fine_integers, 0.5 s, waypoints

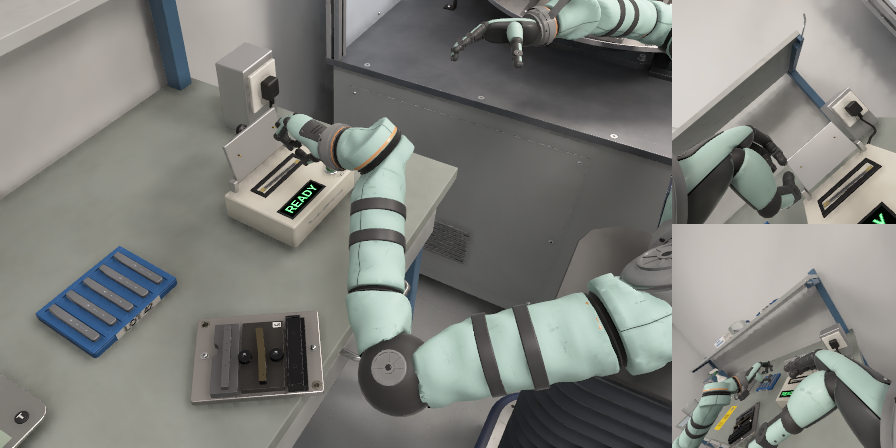R 415 -126 266, -7 98 -16, 100 7 -3, 81, tips 13 -10 103, 18 89 104, 3 90 105. L 629 121 165, 53 -16 -83, -84 4 -54, 4, tips 14 -28 91, 15 -51 91, 5 -36 62. Camera 191 734 743, 36 -61 -70, -87 -50 0
41516,-12570,26624,-12879,-13425,-10511,8060,1259,-1032,10331,1784,8896,10429,338,8961,10529,62913,12130,16485,-18563,20280,-7147,353,1417,-2764,9055,1533,-5114,9141,533,-3640,6199

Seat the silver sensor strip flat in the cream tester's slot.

done
